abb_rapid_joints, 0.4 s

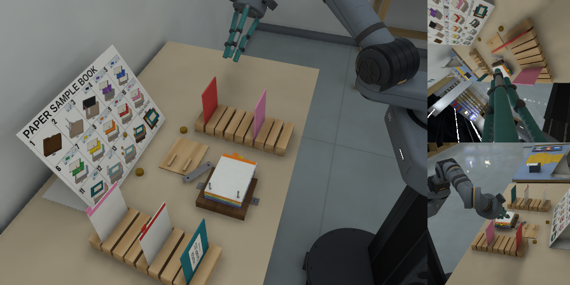R joints 13 40 55 56 -1 118 -91, 586 -224 252, 28 68 -68, -1 -70 -71, 23. Torso joints 842. Base. Camera 514 709 832, 9 -69 -72, -99 -13 0
MoveAbsJ [13.2,40.1,55.3,56.0,-0.8,118.5,-91.3], vmax, fine, tool0;
g_MoveTo 23.0;
Set_torso [842.4];
Set_base [0.0,0.0,0.0];

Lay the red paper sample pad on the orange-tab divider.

MoveAbsJ [19.7,28.1,62.5,41.5,-3.0,113.7,-97.3], vmax, fine, tool0;
Set_base [-0.1,0.0,0.0];
